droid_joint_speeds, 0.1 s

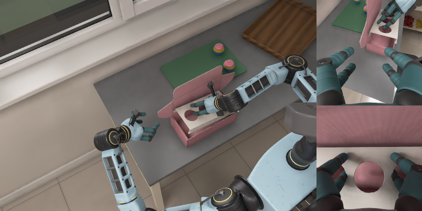R joints 80 27 -82 119 -132 91 8, 473 -9 914, 57 9 -81, -10 -98 -18, 77, tips 19 -47 131, 19 47 130, -19 47 131, -19 -47 131. L joints 43 59 -16 96 -68 91 -140, 493 256 1021, 16 -76 -63, -98 -21 0, 55, tips 19 36 131, 19 -36 131, -19 -36 131, -19 36 131. Torso joints 615. Base. Camera 4 474 2031, 45 -25 -86, -58 -82 -6

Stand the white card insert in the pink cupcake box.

[-0.15, 0.09, -0.16, -0.01, -0.22, -0.18, 0.02, 0.31, 0.000, 0.000, 0.000, 0.000, 0.000, 0.000, 0.000, 0.000, 0.000, 0.000, 0.000, 0.000, 0.00, 0.00, 0.00, 0.00, 0.00, 0.00, 0.00, 0.51, 0.000, 0.000, 0.000, 0.000, 0.000, 0.000, 0.000, 0.000, 0.000, 0.000, 0.000, 0.000, 0.000, 0.000, 0.000, 0.00]
